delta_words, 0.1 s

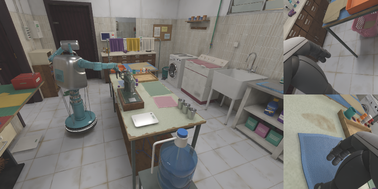R -323 649 1785, 0 100 0, 39 0 92, 51, tips 15 14 124, 21 80 126, 4 80 125. L -1119 481 2242, 0 100 0, -50 0 -86, 96, tips 15 12 123, 21 -106 124, 4 -106 125. Base. Camera 1576, 0 46 89, 100 -1 0

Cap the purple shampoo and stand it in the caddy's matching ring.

R down 34 near 30 cw 1 open 1t499499500i500500500m500501500 L right 0 B500500500
